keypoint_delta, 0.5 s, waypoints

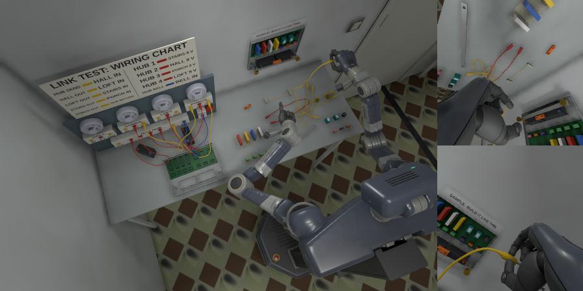R 487 1049 814, -23 77 60, -26 -64 72, 0, tips 18 36 105, 19 56 108, 6 45 63, -11 43 56, -22 42 51. L 273 1193 655, -8 0 100, -26 -96 -2, 15, tips 15 -25 124, 16 -68 125, 6 -43 74, -10 -40 66, -22 -39 59. Base. Camera 1474, -3 93 36, 100 3 0

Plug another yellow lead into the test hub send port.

R490379493482471529482466523t501511495i503488492m500500500r500500500l500500500 L500500500499496500501504500t500500500i500500500m500500500r500500500l500500500 B500500500
